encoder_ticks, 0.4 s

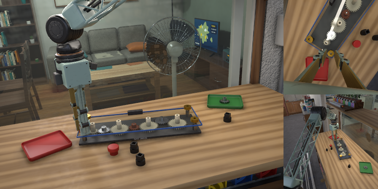R joints -53 57 61 0 62 128, 633 805 71, 0 0 -100, -96 -27 0, 37. Torso joints 125. Base. Camera -227 786 495, 91 -22 -36, -26 -96 -7
1443,2696,2742,2047,2753,3501,37,125,0,0,2048

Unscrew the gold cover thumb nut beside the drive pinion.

1443,2696,2741,2047,2754,3501,2,125,0,0,2048
